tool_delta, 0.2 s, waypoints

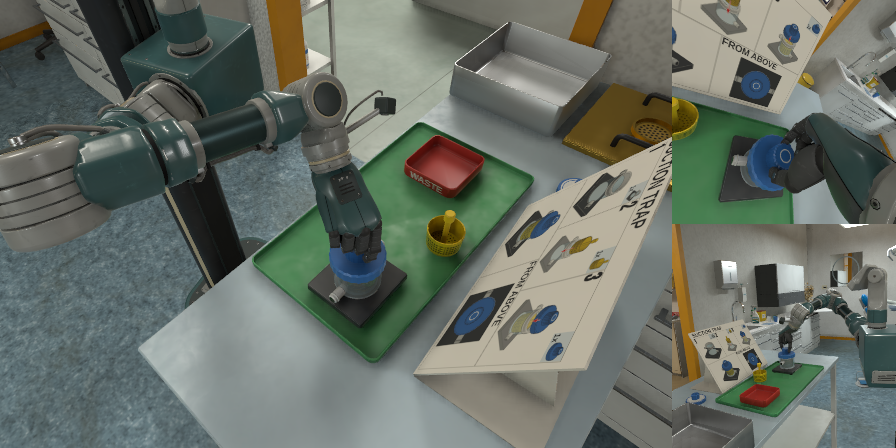R 16 542 403, 0 100 1, 43 1 -90, 21, tips 17 21 124, 16 71 125, 6 44 66, -10 40 59, -21 39 53. Camera 662, -3 77 63, 100 4 0

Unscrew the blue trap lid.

R498500498499500442485t497510498i501489498m500500497r500501499l500501499
